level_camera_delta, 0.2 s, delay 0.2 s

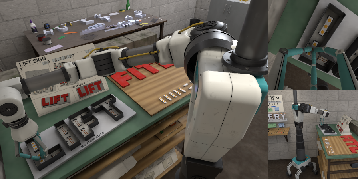R -403 651 422, 1 100 0, 76 -1 65, 4, tips 0 -11 198, 5 5 197, -5 5 198. Base. Camera 1549, -2 60 80, 100 3 0

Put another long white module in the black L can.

R499494500499499500510t500499501i508502502m495499502 B500500500
